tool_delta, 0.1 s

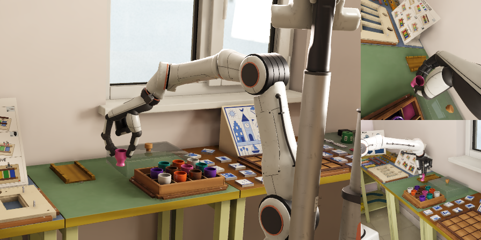R -172 497 1714, -4 100 2, -95 -4 31, 30, tips 21 37 177, 34 89 178, 9 89 178, -14 58 81, -31 59 73. Base. Camera 1382, 1 22 98, 100 -4 0

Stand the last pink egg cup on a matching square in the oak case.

R479453501501500497485t501513497i499493498m500494498r500502498l500501499 B500500500
